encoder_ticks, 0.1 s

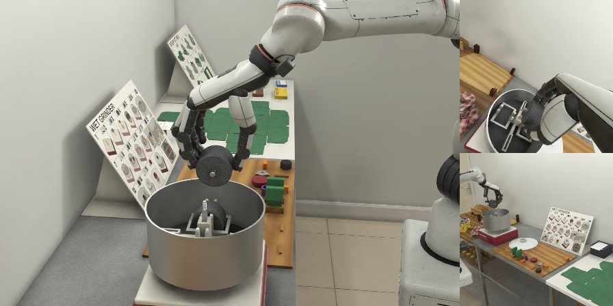R joints -38 3 88 -36 65 18, 560 346 1119, 2 5 -100, 99 16 3, 61, tips 21 26 177, 29 107 178, 5 109 178, -18 101 173, -40 104 155. Torso joints 398. Base. Camera 266 1207 1541, 27 -87 -41, -95 -30 1
1614,2079,3047,1635,2782,2254,61,21,26,177,29,107,178,5,109,178,-18,101,173,-40,104,155,398,0,0,2048

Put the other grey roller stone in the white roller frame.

1576,2132,3021,1615,2758,2317,46,23,61,168,29,86,174,6,95,175,-18,101,173,-40,104,155,398,0,0,2048
